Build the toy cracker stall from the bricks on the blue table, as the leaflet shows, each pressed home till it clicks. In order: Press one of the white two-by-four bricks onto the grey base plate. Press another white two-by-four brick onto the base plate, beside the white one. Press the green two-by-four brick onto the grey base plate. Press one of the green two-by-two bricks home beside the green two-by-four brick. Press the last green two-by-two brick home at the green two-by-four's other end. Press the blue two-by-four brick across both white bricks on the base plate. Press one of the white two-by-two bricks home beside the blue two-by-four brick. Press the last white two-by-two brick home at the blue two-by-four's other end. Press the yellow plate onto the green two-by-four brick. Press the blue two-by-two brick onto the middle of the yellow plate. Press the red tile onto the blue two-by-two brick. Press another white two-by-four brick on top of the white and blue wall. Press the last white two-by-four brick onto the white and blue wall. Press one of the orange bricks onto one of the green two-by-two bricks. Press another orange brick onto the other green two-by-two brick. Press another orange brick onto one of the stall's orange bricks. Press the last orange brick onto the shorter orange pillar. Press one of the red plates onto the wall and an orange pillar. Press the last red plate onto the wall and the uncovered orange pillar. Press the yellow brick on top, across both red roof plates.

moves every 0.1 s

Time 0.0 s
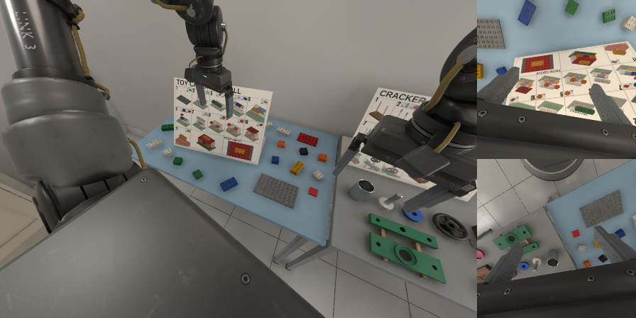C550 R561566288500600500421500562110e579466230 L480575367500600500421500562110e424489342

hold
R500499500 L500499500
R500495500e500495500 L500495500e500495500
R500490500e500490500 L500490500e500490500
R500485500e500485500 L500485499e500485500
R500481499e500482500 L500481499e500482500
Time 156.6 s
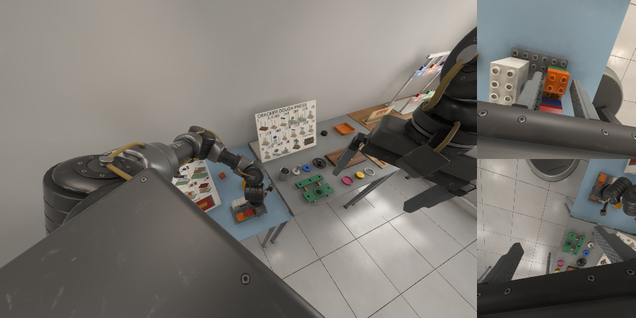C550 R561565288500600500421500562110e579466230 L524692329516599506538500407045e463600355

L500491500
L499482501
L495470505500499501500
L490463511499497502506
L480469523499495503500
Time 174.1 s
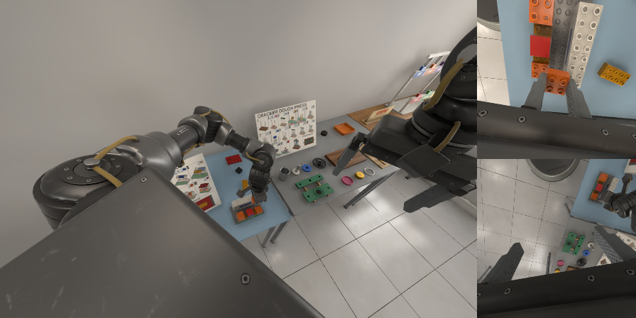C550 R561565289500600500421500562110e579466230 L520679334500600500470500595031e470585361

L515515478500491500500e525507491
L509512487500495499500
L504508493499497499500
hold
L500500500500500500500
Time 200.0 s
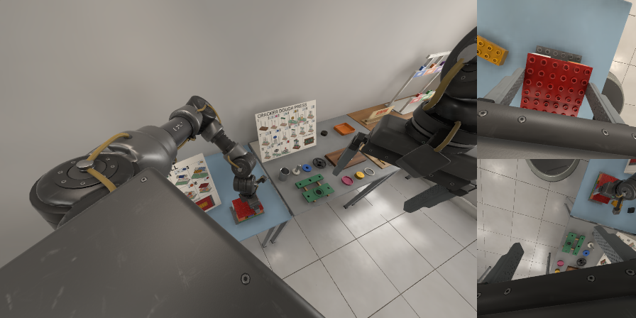C550 R561565289500600500421500562110e579466230 L518683335522597510538501407095e464578365

L500510500
L500512500
L500513500
L500508500
L500502500
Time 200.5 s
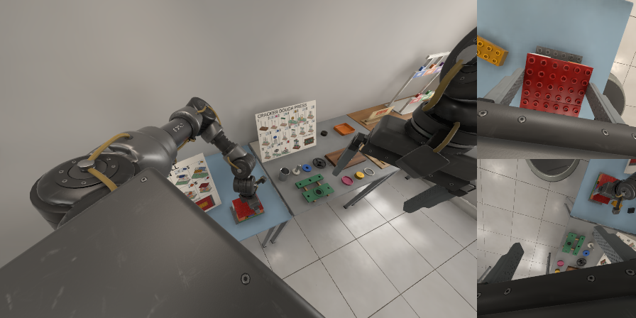C550 R561565289500600500421500562110e580466230 L518683336523597511538501407095e464579365

L500500500
hold
L499500499
hold
hold
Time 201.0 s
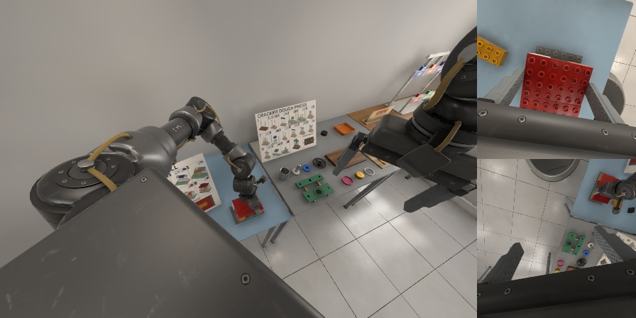C550 R561565289500600500421500562110e579466230 L518683335523597510538501407095e464579365

hold
L500496499
L500492499499500501500
L501493500
hold
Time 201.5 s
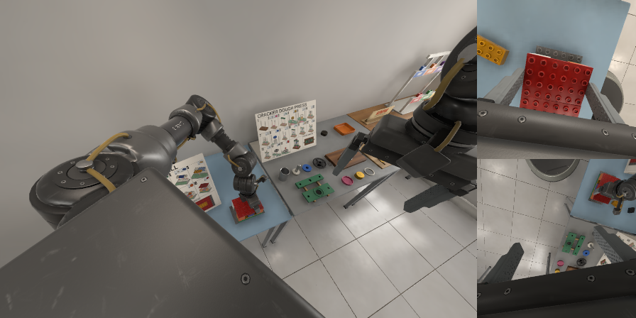C550 R561565288500600500421500562110e579466230 L517681335522597509538500407095e464578365

L500499500
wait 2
L500502500
L500505500
L500505500
L500504500e502500500
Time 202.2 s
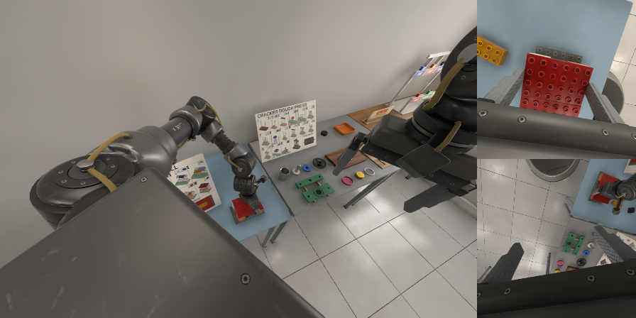C550 R561565288500600500421500562110e579466230 L517683335522597509538500407095e464579365

L500503499
L500503499
L500501499
L500499499
hold
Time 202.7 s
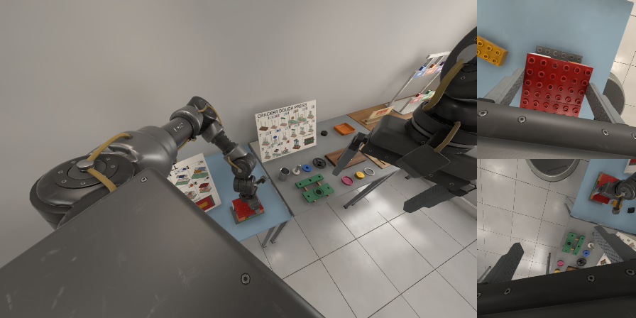C550 R561565289500600500421500562110e579466230 L518683335522597510538501407095e465579365

L500499500
L500499500499500500500
hold
hold
L500500500501500500513
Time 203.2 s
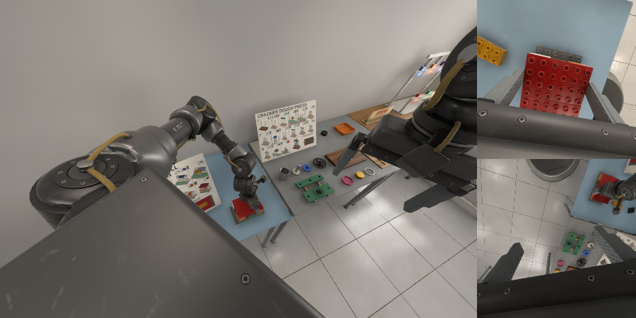C550 R561565288500600500421500562110e579466230 L518683335522597509538500407095e464578365

hold
L500499499500500500500
hold
L500499500
L500492500
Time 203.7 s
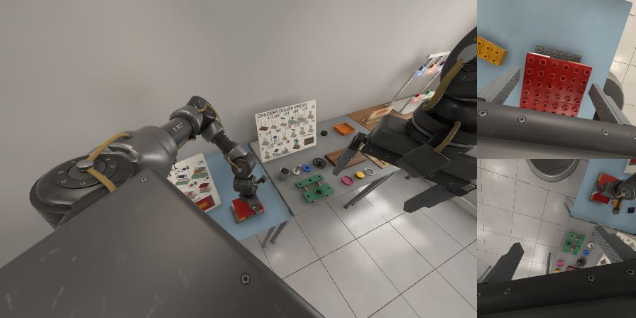C550 R561565289500600500421500562110e579466230 L518683335522597509538500407108e464579365

L500486500499500501500
L501489502498500506500
L501497504495500512500
L502500505494500515500
L501500505495500515500
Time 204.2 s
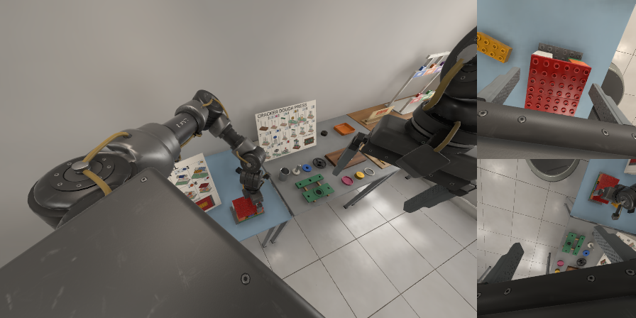C550 R561565289500600500421500562110e579466230 L518679336509600503538500407108e472573365

L501500503497500510500
L500500501
hold
L499499500500500500460
L500500500500500500460
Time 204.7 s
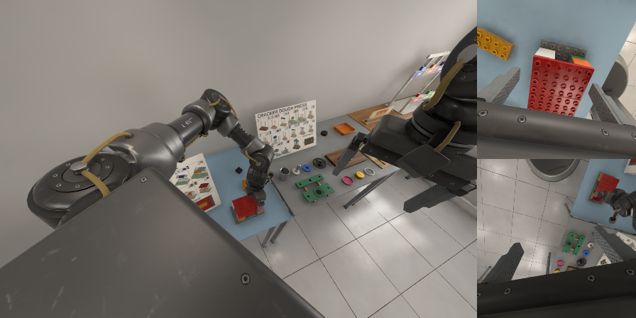C550 R561565288500600500421500562110e580466230 L518679337500600501538501407108e477572364

L501500500500500500460
hold
L500500499500500500460
hold
hold
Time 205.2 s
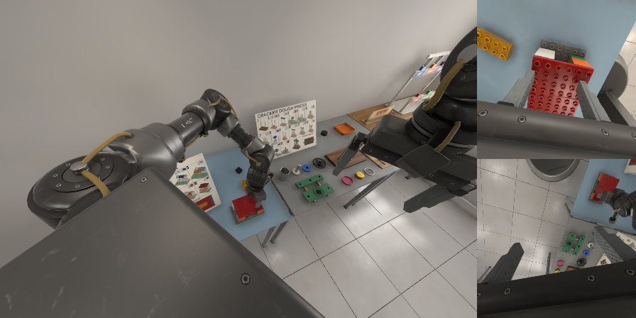C550 R561565288500600500421500562110e579466230 L518679337500600501538501407058e477572364

hold
hold
L500503500
L500507500
L500510500
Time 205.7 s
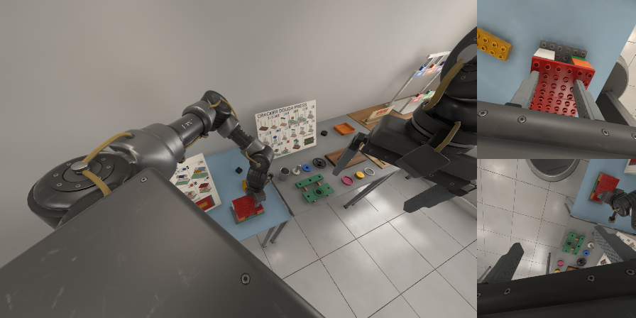C550 R561565289500600500421500562110e579466230 L518681337500600501538501407054e477573364

L500512500
L500514500
L500515500
L500516500
L499514500
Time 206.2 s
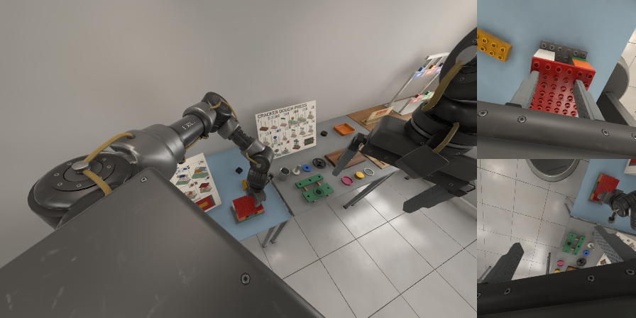C550 R561566289500600500421500562110e580466231 L519682338500600501538501407054e478574364

L499505500
L499496500e502494501
L500494500
hold
hold
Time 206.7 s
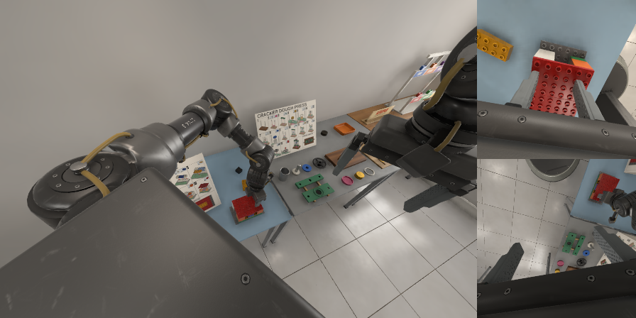C550 R561565288500600500421500562110e579466230 L518680337500600501538500407054e478572364

hold
L500502500
L500505501
L499509500
L499512500
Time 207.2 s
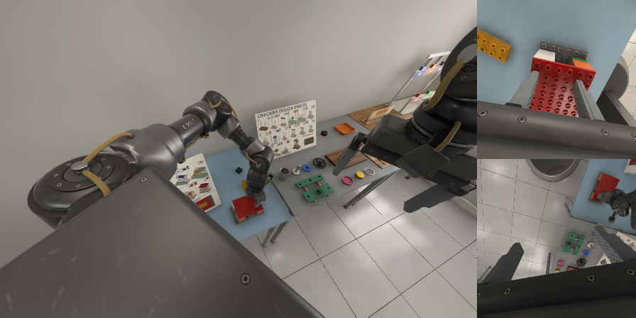C550 R561565289500600500421500562110e579466230 L518682338500600501538500407054e478573363

L499513499
L499516499
L499517499
L499515499
L499506499
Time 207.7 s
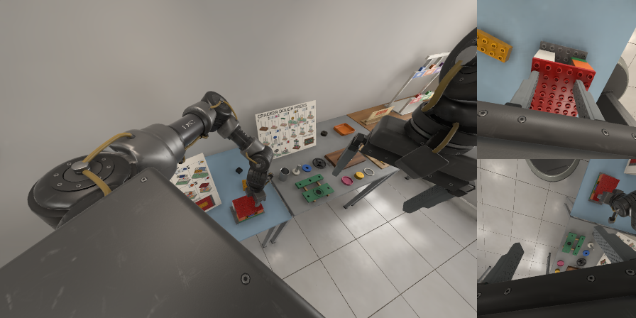C550 R561566289500600500421500562110e580466231 L519682338501600501538500407054e478574364

L499496499
L499494499
hold
hold
hold
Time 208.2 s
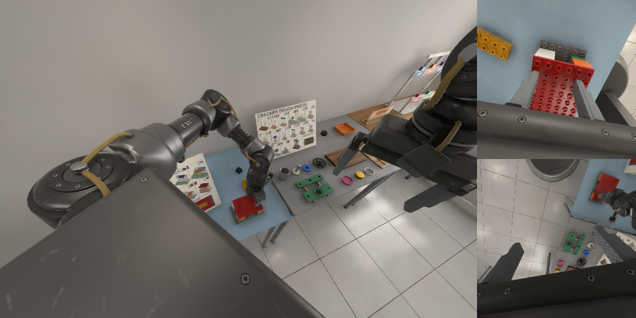C550 R561565289500600500421500562110e579466230 L518680337500600501538501407054e478573364

L499493504
L498489509500499500500
L496490513500495500500
L495494515500490500496
L495498516500485500500
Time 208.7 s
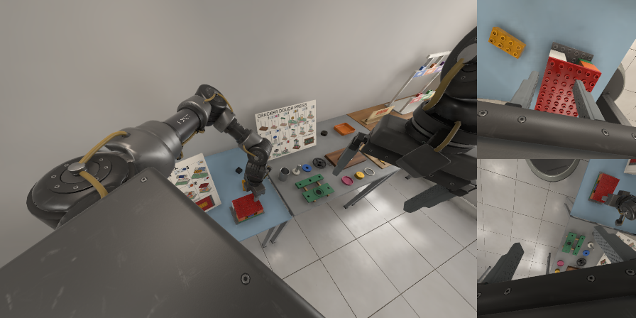C550 R561565288500600500421500562110e579466230 L516676343500600501547501412054e474569365

L495501515500483500500
L495502515500482500500
L495502515500482500500
L495503515500481500500
L495504514500481500500
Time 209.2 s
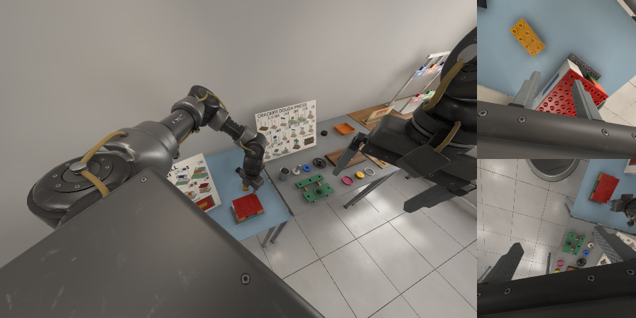C550 R561565288500600500421500562110e579466230 L514677351500600500574500432050e468571366

L495504514500482500500e493501501
L496504514500482500500
L496504514500482500500
L495505514500481500500
L495505514500481500500
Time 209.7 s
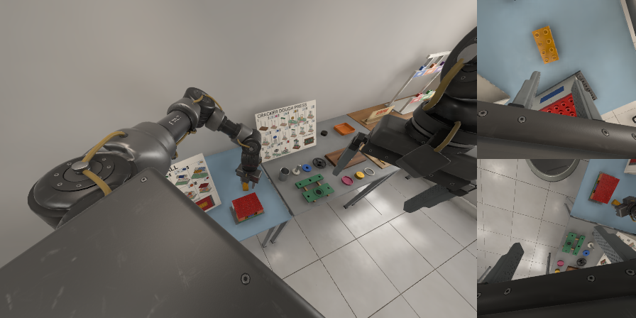C550 R561565288500600500421500562110e579466230 L511680358500600500592500461050e464572367

L496506514500482500500
L496507513500482499500
L496508513500482500500
L496508513500482500500
L497509511500482500500
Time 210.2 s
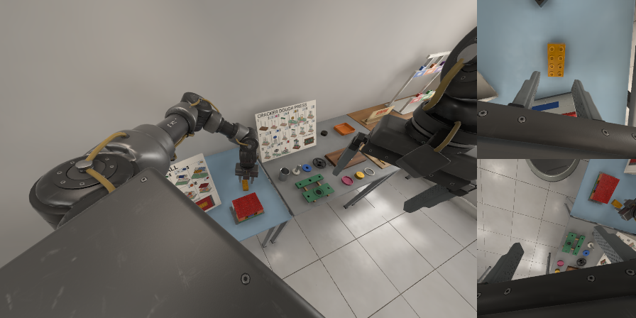C550 R561565288500600500421500562110e579466230 L509684365500600500600500493050e461576366

L496510508500484500500
L498509506501487500500
L499511505501491500500
L500511503
L499507502500499500500
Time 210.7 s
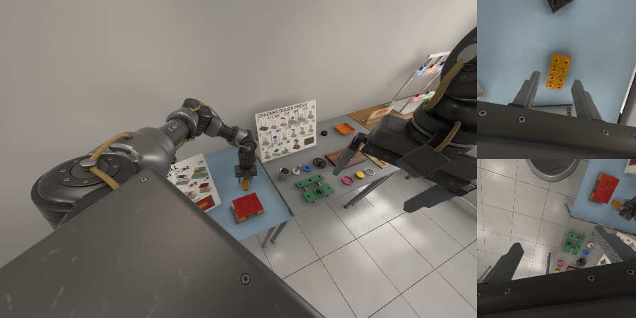C550 R561565288500600500421500562110e579466230 L508689368500600500599500510050e461580365

hold
L500500500
hold
L500501499
L501507500
L503514500
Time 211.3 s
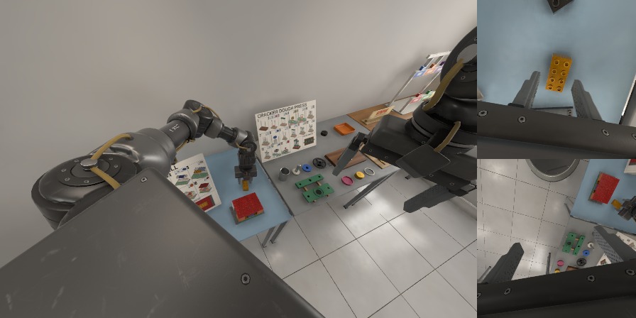C550 R561565289500600500421500562110e579466230 L508691368500600500599500511050e461581364

L503518500
L501519500500500499467e508509496
L499514500e505506497
L500507500e503505498
hold
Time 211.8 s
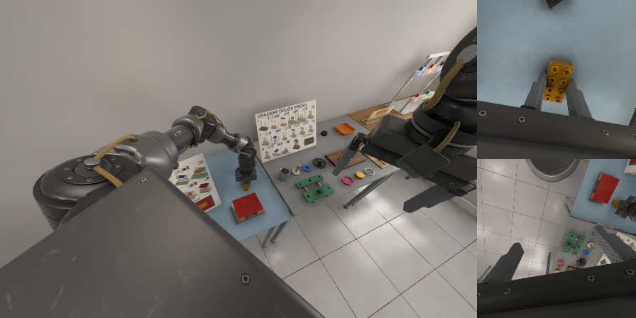C550 R561565289500600500421500562110e579466230 L509698368500600500599500510031e465586362

L500501500
hold
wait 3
L500494500
L500486499500501500500
L500480498500506500500
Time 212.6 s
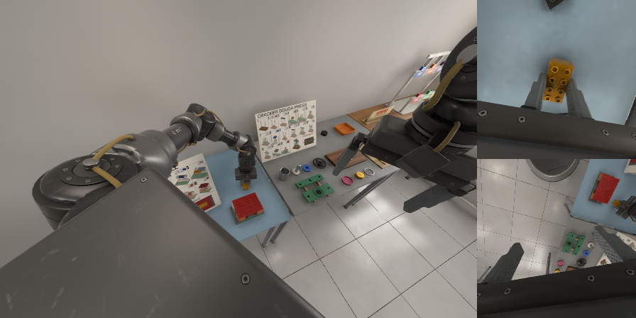C550 R561565288500600500421500562110e579466230 L509694368501600500600499509031e463584363

L500478497500511500500
L499478496500514501500
L500478494500517501500
L501480490500518500500
L501482488500518500500
